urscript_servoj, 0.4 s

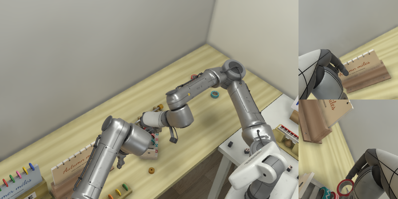R joints 83 65 -59 126 -122 85 -129, 558 -161 118, 23 -26 -94, 92 38 12, 23, tips 14 21 134, 16 73 135, 7 48 68, -11 47 60. L joints 100 64 -55 111 -96 98 -112, 527 128 272, 0 0 -100, -100 0 0, 43, tips 12 -10 134, 16 -92 135, 6 -47 80, -11 -44 72. Torso joints 501. Base. Camera 68 688 1321, 35 -60 -72, -82 -56 7
servoj([1.4433, 1.1379, -1.0383, 2.1972, -2.1279, 1.4896, -2.2519]) # right
rq_move(198) # right
set_thumb([0.014, 0.021, 0.134]) # right
set_index([0.016, 0.073, 0.135]) # right
set_middle([0.007, 0.048, 0.068]) # right
set_ring([-0.011, 0.047, 0.060]) # right
servoj([1.7408, 1.1125, -0.9589, 1.9364, -1.6824, 1.7018, -1.9490]) # left
rq_move(149) # left
set_thumb([0.012, -0.010, 0.134]) # left
set_index([0.016, -0.092, 0.135]) # left
set_middle([0.006, -0.047, 0.080]) # left
set_ring([-0.011, -0.044, 0.072]) # left
set_torso([0.501])
set_base([0.000, 0.000, 0.0000])

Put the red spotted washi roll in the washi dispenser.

servoj([1.4685, 0.9901, -1.1280, 2.2636, -2.1924, 1.6071, -2.2381]) # right
rq_move(234) # right
set_thumb([0.015, 0.038, 0.130]) # right
set_index([0.019, 0.057, 0.130]) # right
set_ring([-0.011, 0.046, 0.061]) # right
servoj([1.7406, 1.1133, -0.9581, 1.9380, -1.6822, 1.7010, -1.9479]) # left
rq_move(148) # left
set_thumb([0.012, -0.011, 0.134]) # left
set_base([0.000, 0.000, -0.0001])
